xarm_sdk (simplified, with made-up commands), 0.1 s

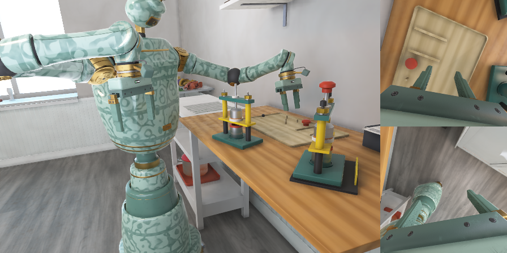R 326 -335 1080, 1 0 -100, 0 -100 0, 110. L 598 324 993, 20 -13 -97, -53 -85 0, 55. Base. Camera 811 -784 1241, -54 79 -28, 83 55 -7
right.set_servo_cartesian([326.4, -334.8, 1080.4, -179.8, -0.5, 0.0])
right.set_gripper_position(850)
left.set_servo_cartesian([597.8, 323.8, 992.6, 179.9, -14.0, -32.3])
left.set_gripper_position(425)
base.move(0.0, 0.0, 0.0)

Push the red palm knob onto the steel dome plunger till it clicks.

right.set_servo_cartesian([326.5, -334.7, 1080.4, -179.8, -0.5, 0.0])
left.set_servo_cartesian([611.9, 351.7, 979.0, 180.0, -16.0, -22.8])
base.move(0.0, -0.1, 0.0)
